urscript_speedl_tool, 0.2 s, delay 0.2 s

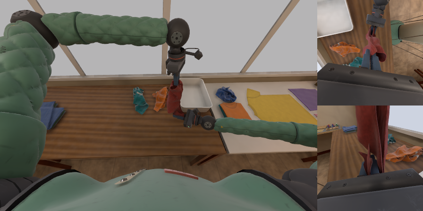R 112 616 387, -88 23 40, 38 -15 91, 4. L 89 349 413, 12 99 -6, -41 0 -91, 4. Base. Head 0 52. Camera 793, 0 79 61, 100 0 0

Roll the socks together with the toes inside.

speedl(in_tool([0.000, 0.000, 0.000, 0.01, -0.02, 0.01]), a=5) # right
rq_move(255) # right
speedl(in_tool([0.000, -0.001, 0.002, 0.00, 0.00, 0.00]), a=5) # left
rq_move(250) # left
set_base([0.000, 0.000, 0.00])
set_head([0.00, 0.00])
